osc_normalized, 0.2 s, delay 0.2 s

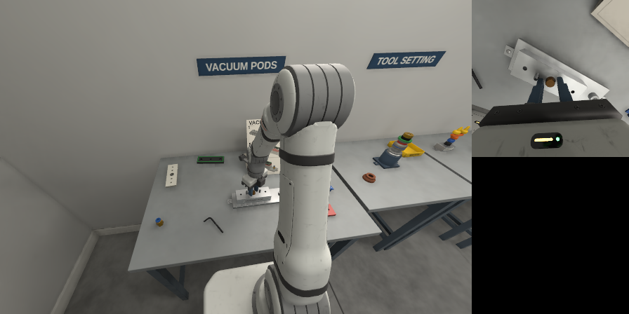R 455 -9 65, -1 0 -100, 55 -83 0, 27. Base. Camera 7 138 691, 74 -11 -67, -15 -99 0

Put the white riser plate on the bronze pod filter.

[0.001, -0.001, 0.053, 0.000, 0.000, 0.000, 0.51, 0.000, 0.000, 0.000]
